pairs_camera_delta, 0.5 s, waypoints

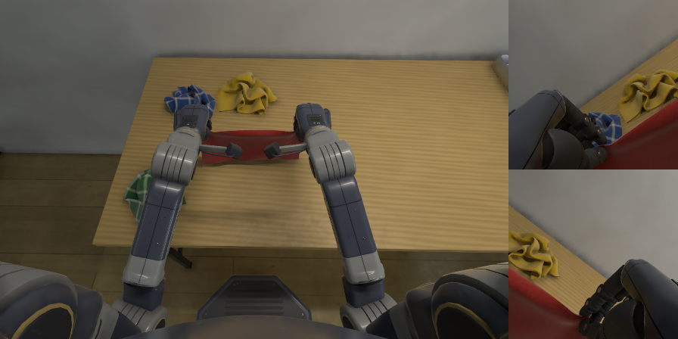R 117 -108 656, -1 9 100, -1 -100 9, 0, tips 16 34 123, 22 48 125, 5 46 125, -13 47 122, -28 49 109. L -126 -106 654, 0 8 100, 2 100 -8, 0, tips 15 -38 125, 22 -52 126, 3 -50 125, -13 -47 122, -28 -48 109. Base. Head 0 60. Camera 1483, 0 -50 -87

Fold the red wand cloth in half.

R: position x=+0 y=+7 z=+7 rotation rx=+1.4 ry=+0.0 rz=+0.0 thumb thumb_x=+5 thumb_y=+36 thumb_z=-18 index index_x=-4 index_y=-21 index_z=-11 middle middle_x=+0 middle_y=-10 middle_z=-6 ring ring_x=+0 ring_y=+0 ring_z=+0 little little_x=+0 little_y=+0 little_z=+0 | L: position x=+0 y=+8 z=+6 rotation rx=+0.9 ry=+0.0 rz=+0.0 thumb thumb_x=+6 thumb_y=-40 thumb_z=-22 index index_x=-4 index_y=+25 index_z=-12 middle middle_x=+2 middle_y=+10 middle_z=-6 ring ring_x=+0 ring_y=+0 ring_z=+0 little little_x=+0 little_y=+0 little_z=+0 | base forward=+0 left=+0 turn_left=+0.0 | head pan=-0.1 tilt=+0.0
